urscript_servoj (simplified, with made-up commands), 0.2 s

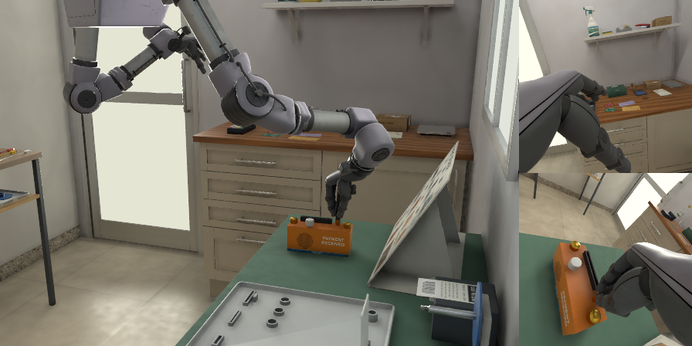R joints 12 23 67 60 -86 -99, 412 -360 106, 0 1 -100, 8 100 1, 3, tips 15 38 124, 21 55 126, 5 57 125, -11 40 61, -27 38 55. L joints -15 9 140 -18 -62 56, 438 332 452, 62 -12 -77, -64 -65 -41, 96, tips 15 13 123, 26 -106 124, 5 -107 125, -16 -106 122, -40 -102 103. Torso joints 711. Base. Camera -487 -1280 550, 56 79 -26, 81 -58 -1
right: servoj([0.2146, 0.4080, 1.1738, 1.0529, -1.5017, -1.7243])
right: rq_move(246)
right: set_thumb([0.015, 0.038, 0.124])
right: set_index([0.021, 0.055, 0.126])
right: set_middle([0.005, 0.057, 0.125])
right: set_ring([-0.011, 0.040, 0.061])
right: set_little([-0.027, 0.038, 0.055])
left: servoj([-0.2537, 0.1524, 2.4439, -0.3117, -1.0845, 0.9815])
left: rq_move(0)
left: set_thumb([0.015, 0.013, 0.123])
left: set_index([0.026, -0.106, 0.124])
left: set_middle([0.005, -0.107, 0.125])
left: set_ring([-0.016, -0.106, 0.122])
left: set_little([-0.040, -0.102, 0.103])
set_torso([0.711])
set_base([0.000, 0.000, 0.0000])

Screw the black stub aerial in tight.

right: servoj([0.0847, 0.4347, 1.3255, 1.0808, -1.2939, -1.4315])
right: rq_move(255)
right: set_thumb([0.017, 0.059, 0.115])
right: set_index([0.020, 0.042, 0.121])
right: set_middle([0.005, 0.047, 0.120])
right: set_ring([-0.011, 0.041, 0.058])
right: set_little([-0.027, 0.039, 0.053])
left: servoj([-0.2528, 0.1561, 2.4445, -0.3104, -1.0872, 0.9835])
left: set_index([0.026, -0.105, 0.124])
set_base([0.000, 0.000, 0.0001])
